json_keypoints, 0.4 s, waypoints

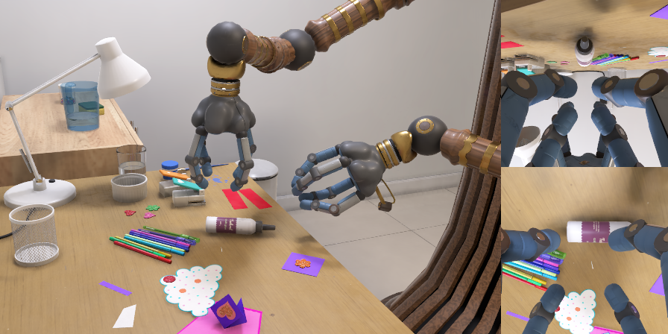R 757 -45 134, 3 -1 -100, -35 94 -2, 73, tips 0 -47 178, 46 0 179, 0 46 179, -46 0 179. L 595 30 104, 79 -36 -50, -3 79 -61, 30, tips 0 24 179, 24 0 179, 0 -25 179, -24 0 179. Camera 1097 954 547, -35 -87 -35, -93 37 3
{"right": {"points": [753.4, -44.1, 254.2, 773.6, -89.2, 135.3, 741.1, -1.8, 133.2], "thumb": [0.0, -46.6, 178.4], "index": [46.2, -0.2, 178.9], "middle": [0.3, 46.3, 179.1], "ring": [-46.3, 0.0, 178.9]}, "left": {"points": [500.5, 72.7, 163.7, 594.6, 49.2, 88.8, 596.0, 10.1, 119.2], "thumb": [0.0, 24.4, 178.7], "index": [24.1, 0.2, 178.8], "middle": [0.0, -24.7, 179.0], "ring": [-24.2, 0.2, 178.7]}}

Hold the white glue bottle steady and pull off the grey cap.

{"right": {"points": [753.8, -44.0, 206.2, 774.2, -89.5, 87.3, 741.4, -1.1, 85.3], "thumb": [0.0, -46.5, 178.4], "index": [46.6, -0.2, 179.0], "middle": [0.3, 46.7, 179.2], "ring": [-46.7, 0.0, 179.0]}, "left": {"points": [500.3, 72.9, 115.8, 594.3, 49.6, 40.7, 595.7, 10.2, 71.4], "thumb": [0.0, 24.6, 178.8], "index": [24.5, 0.0, 178.9], "middle": [0.0, -25.1, 179.2], "ring": [-24.6, 0.0, 178.9]}}
